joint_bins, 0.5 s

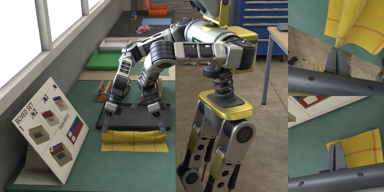R joints 65 23 -86 90 -134 68 -81, 522 -39 75, 42 13 -90, -38 -87 -31, 2. L joints 99 -3 -130 99 -72 72 -110, 294 57 74, -20 40 -90, -37 -88 -31, 3. Torso joints 464. Base. Camera 786 1311 826, -29 -87 -40, -95 32 -3

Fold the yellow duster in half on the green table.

112 104 124 91 110 99 131 1 94 145 127 116 87 145 131 0 129 128 128 128
